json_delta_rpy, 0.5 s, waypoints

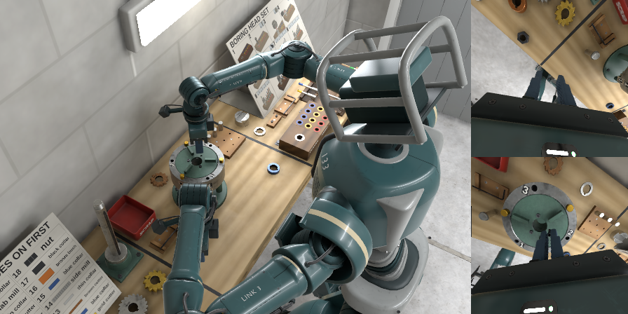R 510 -10 183, 0 0 -100, 63 -78 0, 7. L 313 270 199, 0 0 -100, 52 -85 0, 30. Base. Camera -70 725 1219, 35 -55 -76, -85 -53 0

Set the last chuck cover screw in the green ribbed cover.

{"right": {"position": {"x": -2.5, "y": -1.8, "z": -7.6}, "rotation": {"roll": 0.2, "pitch": -0.2, "yaw": 0.8}, "grip": 0.00}, "left": {"position": {"x": 0.1, "y": 0.0, "z": 0.0}}, "base": {"forward": -0.2, "left": 0.0, "turn_left": 0.0}}
